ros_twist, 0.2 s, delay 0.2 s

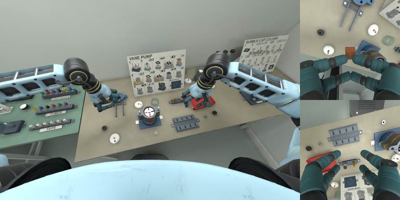R 389 -215 1014, 0 0 -100, 0 100 0, 40, tips 19 -26 131, 19 30 131, -19 29 131, -19 -31 132. L 378 194 1010, 2 -17 -98, 60 -78 15, 7, tips 19 11 109, 19 -11 109, -19 -4 108, -19 7 108. Base. Head 0 57. Camera 123 0 1448, 54 0 -84, 0 -100 0

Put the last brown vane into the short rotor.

right_twist: {linear: {x: -0.033, y: 0.112, z: 0.021}, angular: {x: 0.00, y: 0.05, z: 1.05}}
right_gripper: {position: 0.018}
right_thumb: {thumb_x: 0.000, thumb_y: 0.001, thumb_z: 0.000}
right_index: {index_x: 0.000, index_y: 0.000, index_z: 0.000}
right_middle: {middle_x: 0.000, middle_y: -0.004, middle_z: 0.000}
right_ring: {ring_x: 0.000, ring_y: 0.000, ring_z: 0.000}
left_twist: {linear: {x: -0.009, y: -0.029, z: -0.006}, angular: {x: -0.38, y: 0.28, z: 0.94}}
left_gripper: {position: 0.000}
left_thumb: {thumb_x: 0.000, thumb_y: 0.000, thumb_z: 0.000}
left_index: {index_x: 0.000, index_y: 0.000, index_z: 0.000}
left_middle: {middle_x: 0.000, middle_y: 0.000, middle_z: 0.000}
left_ring: {ring_x: 0.000, ring_y: 0.000, ring_z: 0.000}
cmd_vel: {linear: {x: 0.000, y: 0.000}, angular: {z: 0.00}}
head: {pan: 0.00, tilt: 0.00}
